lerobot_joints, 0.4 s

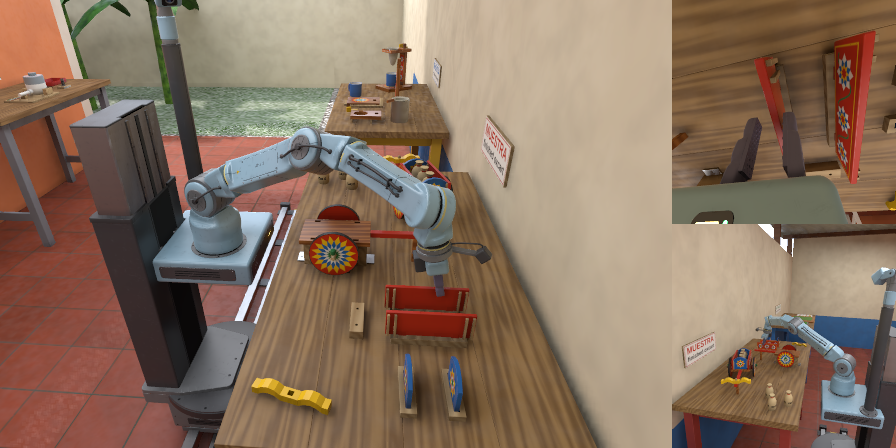R joints 21 58 -32 48 12 84 108, 672 -367 77, 20 0 -98, 0 -100 0, 26. Torso joints 434. Base. Camera 523 -1085 637, -8 86 -50, 100 8 -1
{"j1.pos": 21.2, "j2.pos": 58.2, "j3.pos": -32.0, "j4.pos": 48.0, "j5.pos": 11.5, "j6.pos": 84.3, "j7.pos": 108.3, "grip.pos": 36, "t1.pos": 433.8, "forward.pos": 0.0, "left.pos": 0.0, "turn_left.pos": 0.0}

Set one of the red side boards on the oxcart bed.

{"j1.pos": 20.7, "j2.pos": 58.1, "j3.pos": -31.8, "j4.pos": 50.3, "j5.pos": 12.6, "j6.pos": 82.0, "j7.pos": 108.6, "grip.pos": 36, "t1.pos": 433.8, "forward.pos": 0.0, "left.pos": 0.0, "turn_left.pos": 0.0}
